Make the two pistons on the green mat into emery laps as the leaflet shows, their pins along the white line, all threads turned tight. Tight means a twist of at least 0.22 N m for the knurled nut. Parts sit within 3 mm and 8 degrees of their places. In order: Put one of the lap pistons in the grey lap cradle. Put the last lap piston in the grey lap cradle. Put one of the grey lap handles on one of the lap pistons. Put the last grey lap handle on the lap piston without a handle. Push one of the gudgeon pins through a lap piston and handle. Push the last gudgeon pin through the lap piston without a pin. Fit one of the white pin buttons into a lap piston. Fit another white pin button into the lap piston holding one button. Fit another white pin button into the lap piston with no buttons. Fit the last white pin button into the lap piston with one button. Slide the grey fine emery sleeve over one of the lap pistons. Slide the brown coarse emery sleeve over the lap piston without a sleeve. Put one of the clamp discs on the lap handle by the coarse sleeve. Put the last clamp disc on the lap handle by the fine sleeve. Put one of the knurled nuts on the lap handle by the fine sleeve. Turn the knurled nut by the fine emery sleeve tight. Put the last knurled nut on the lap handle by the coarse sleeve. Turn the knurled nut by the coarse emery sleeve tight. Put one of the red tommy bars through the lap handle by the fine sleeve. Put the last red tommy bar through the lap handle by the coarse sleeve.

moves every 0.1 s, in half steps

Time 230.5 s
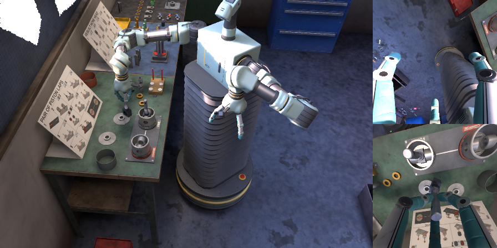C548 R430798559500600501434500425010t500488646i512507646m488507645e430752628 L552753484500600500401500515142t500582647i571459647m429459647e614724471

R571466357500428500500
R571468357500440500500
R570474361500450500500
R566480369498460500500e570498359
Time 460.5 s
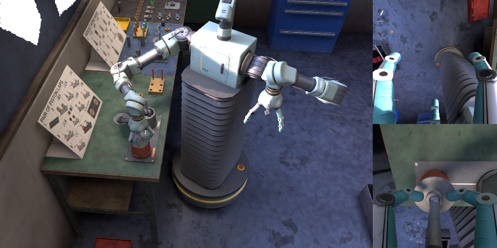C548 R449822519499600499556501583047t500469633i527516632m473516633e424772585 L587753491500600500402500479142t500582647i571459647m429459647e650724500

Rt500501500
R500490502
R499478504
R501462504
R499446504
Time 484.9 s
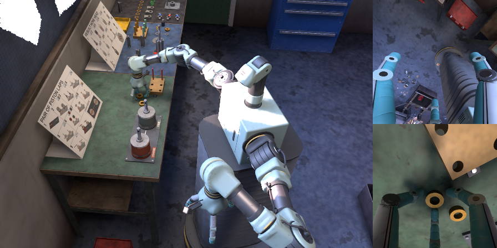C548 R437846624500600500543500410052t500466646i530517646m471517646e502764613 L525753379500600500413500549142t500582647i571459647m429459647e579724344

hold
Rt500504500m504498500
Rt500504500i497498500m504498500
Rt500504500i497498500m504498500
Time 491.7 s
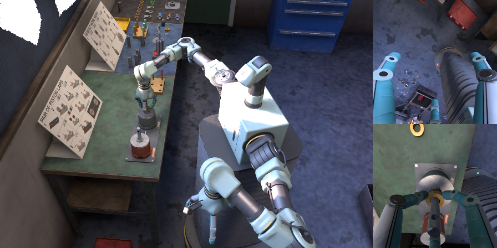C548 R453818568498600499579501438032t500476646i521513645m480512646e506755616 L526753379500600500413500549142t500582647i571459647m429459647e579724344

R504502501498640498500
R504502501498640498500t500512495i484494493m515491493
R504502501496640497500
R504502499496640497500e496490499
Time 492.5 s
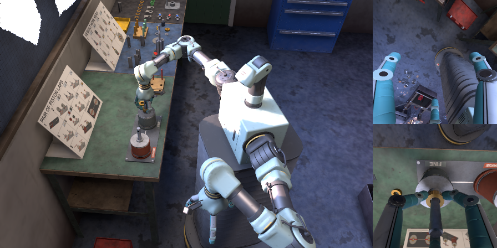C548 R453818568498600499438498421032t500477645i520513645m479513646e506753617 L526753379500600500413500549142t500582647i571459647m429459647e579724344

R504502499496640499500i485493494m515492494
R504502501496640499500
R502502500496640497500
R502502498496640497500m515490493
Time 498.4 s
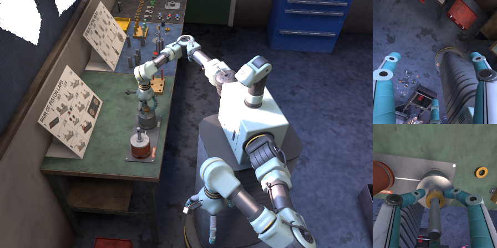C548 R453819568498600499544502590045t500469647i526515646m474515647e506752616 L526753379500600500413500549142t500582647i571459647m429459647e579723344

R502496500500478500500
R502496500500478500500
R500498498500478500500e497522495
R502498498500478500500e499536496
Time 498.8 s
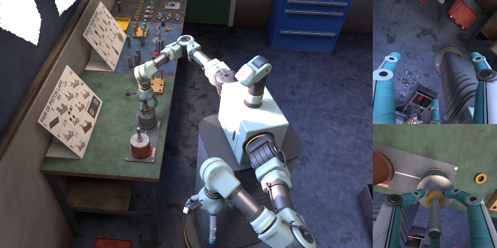C548 R453818568499600499532502595045t500469647i526515646m474515647e506753617 L526753379500600500413500549142t500582647i571459647m429459647e579723344

hold
hold
hold
hold
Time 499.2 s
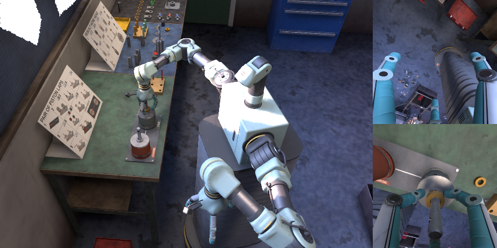C548 R453819568499600499526502597045t500469647i526515646m474515647e506757616 L526753379500600500413500549142t500582647i571459647m429459647e579724344

hold
R502498500t500504500i498499501m504498500
R502500502t500506500i497498501m505497500
Rt500506500i496498501m505497500e498510498
Rt500506500i495497500m505497500
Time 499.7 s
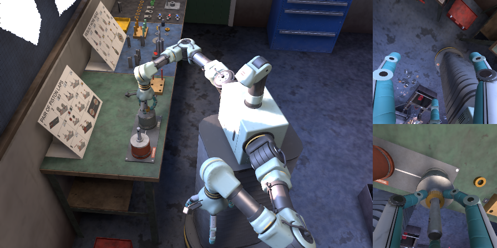C548 R453819568499600499526502597035t500475647i523513647m478513647e506757616 L525753379500600500413500549142t500582647i571459647m429459647e579724344

R502498500t500501500i495497500m505497500
R502498500500506500500t500502499i498498499m502499499
R502498500500542500500t500508497i492495496m508496496
R502500500500584500500t500513495i486492493m513492493
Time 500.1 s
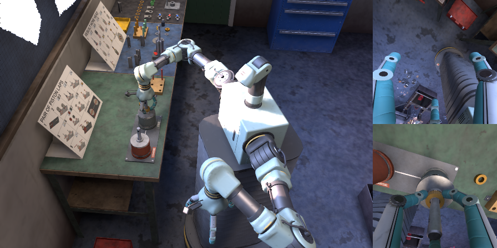C548 R453819568499600499537502593032t500476647i522512647m480512647e506758616 L526753379500600500413500549142t500582647i571459647m429459647e579724344

R502498500498616500500t500516493i482491491m516490491
R502498500498630500500t500515494
R502498500498636500500m515490492
R502498500498638498500t500514494
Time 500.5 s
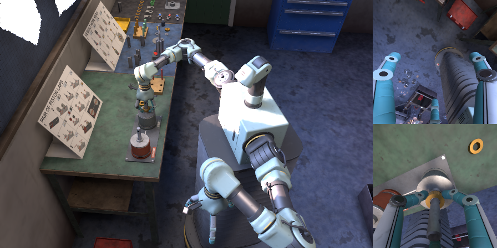C548 R453819568498600499589502545031t500476647i521512646m481512646e506757616 L525753379500600500413500549142t500582647i571459647m429459647e579724344

R502498500498638498500
R504498501498636498500
R504498501498636500500
R504496501498636500500
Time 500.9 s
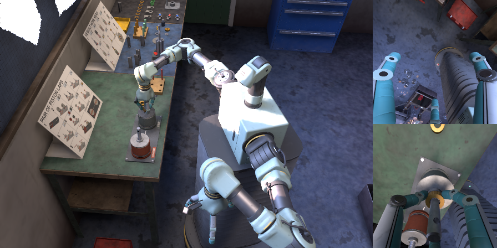C548 R453819568498600499595501469031t500476647i521512646m480512646e506756616 L525753379500600500413500549142t500582647i571459647m429459647e579724344

R504496501498638500500
R504498501496638497500
R502498500496638497500
R502498500496638497500
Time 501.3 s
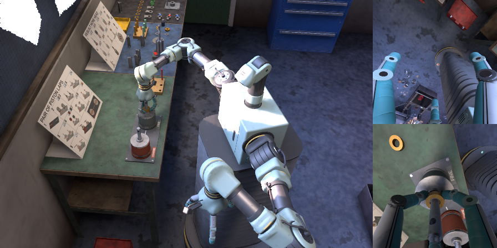C548 R453819568498600499546500411031t500477646i521512646m480512646e506756616 L525753379500600500413500549142t500582647i571459647m429459647e579724344

R502498498498636500500
R504498499498636500500
R504498499498636500500
R502498498496638499500
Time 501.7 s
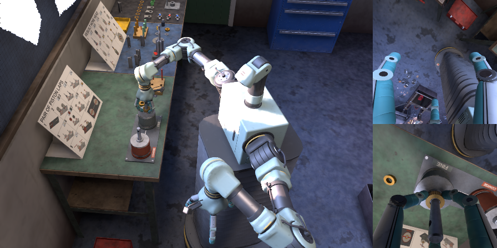C548 R453819568498600499470499404031t500477646i521513646m480512646e506755616 L525753379500600500413500549142t500582647i571459647m429459647e579724344

R502498498496638499500m516489491
R502498498496638497500
R502496498496636497500
R502498498496636499500e496490499
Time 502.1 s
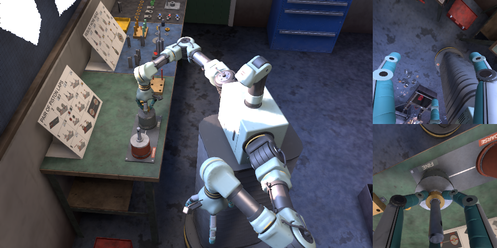C548 R453819568499600499412499453031t500477646i521513646m480512646e506755616 L525753380500600500413500549142t500582647i571459647m429459647e579724344

R502498498498636500500
R502496500498638500500
R502496498498638500500
R502496498498638500500
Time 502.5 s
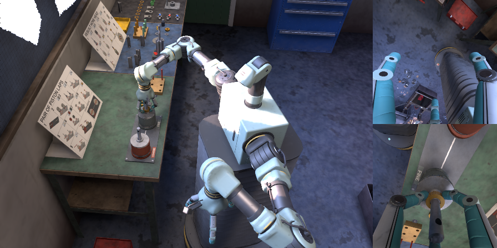C548 R453819568499600499402499519031t500477646i521513646m480512646e506753616 L525753379500600500413500549142t500582647i571459647m429459647e579724344

R502498498498638500500
R502498500496636499500
R502496500496636499500
R502496500498632500500
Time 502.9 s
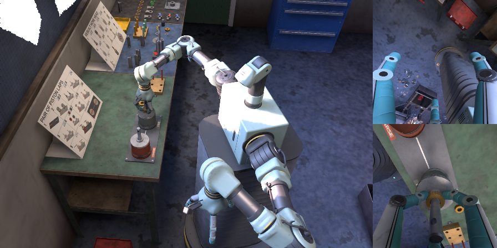C548 R453820568499600499452501587031t500477646i521513646m480512646e506753616 L526753379500600500413500549142t500582647i571459647m429459647e579724344

R502496500498604500500
R502496500500572500500
R502496500500548500500
R502496500500538500500
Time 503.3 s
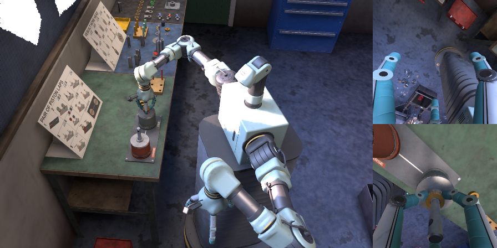C548 R453820568499600499492501600031t500477646i521513646m480512646e506753616 L525753379500600500413500549142t500582647i571459647m429459647e579724344

R502496500500534500500e492482498
R502496500500526500500e492474498
R502496500500516500500
hold
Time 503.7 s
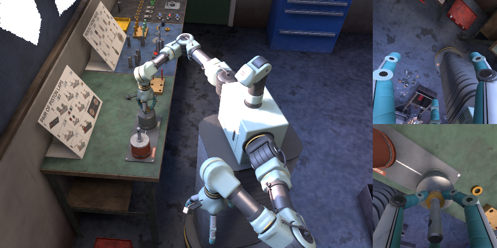C548 R453820568499600499506501600031t500477646i521513646m480512646e505750616 L525753379500600500413500549142t500582647i571459647m429459647e579723344

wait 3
Rt500510496i488492495m512492495
R502494500t500503499i497498499m503498499
Rt500499500i501500500m499500500
R502494500500494502500t500498500i502501500m498501500
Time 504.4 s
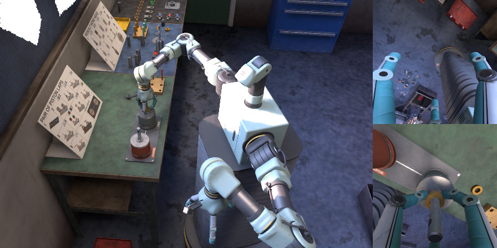C548 R453819568499600499507501600035t500475647i522513647m479512647e505749616 L525753379500600500413500549142t500582647i571459647m429459647e579724344

R502496500500458502500t500497500i502502500m497502500
R502496500502416502500t500496500i503502500m497502500
R504498501502382500500t500496500m496502500
R504498501502368500500i502501500
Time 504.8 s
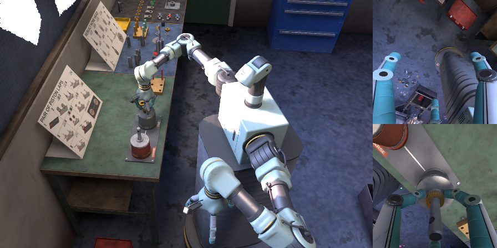C548 R453819568498600499461500592043t500470647i525515647m475514647e505750616 L526753379500600500413500549142t500582647i571459647m429459647e579724344

R502498498502364500500
R502498498502364502500
R502496498502364502500e496498499
R502496500502364502500
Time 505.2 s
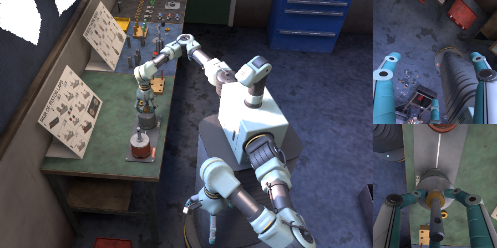C548 R453819568498600499408499539044t500470647i526515647m474515647e505750616 L525753379500600500413500549142t500582647i571459647m429459647e579724344

R502496500502364502500
R502498500502364502500
R502498500504364503500
R502498500504362503500
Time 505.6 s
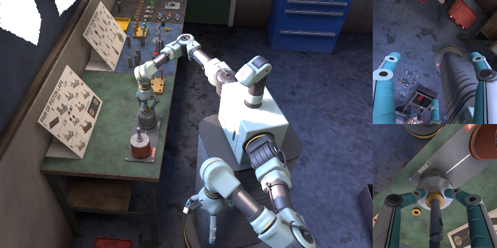C548 R453819568498600499407498463044t500470647i526515647m474515647e506751617 L526753379500600500413500549142t500582647i571459647m429459647e579724344

R502496500504362501500
R502496498504362501500
R502496498502364500500
R502498498502364502500
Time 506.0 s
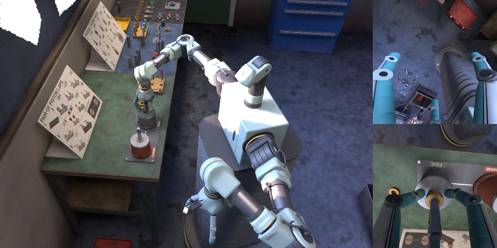C548 R453819568499600499460498408044t500470647i526515647m474515647e505751616 L525753379500600500413500549142t500582647i571459647m429459647e579724344

R502498500502364502500
R502498502502362502500
R502496500502362502500e495498497
R502496500504364503500
